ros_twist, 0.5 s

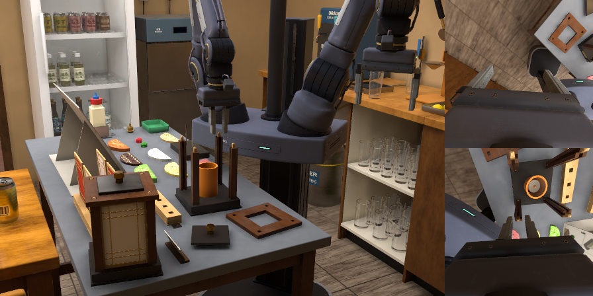R 289 -36 199, 1 0 -100, 77 -64 1, 26. L 321 422 337, 0 0 -100, 0 -100 0, 110. Base. Camera 1488 630 584, -84 -46 -31, -48 88 1

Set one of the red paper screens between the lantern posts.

right_twist: {linear: {x: 0.164, y: -0.067, z: 0.035}, angular: {x: 0.01, y: 0.02, z: 0.05}}
right_gripper: {position: 0.026}
left_twist: {linear: {x: 0.000, y: 0.000, z: 0.000}, angular: {x: 0.00, y: 0.00, z: 0.00}}
left_gripper: {position: 0.110}
cmd_vel: {linear: {x: 0.000, y: 0.000}, angular: {z: 0.000}}
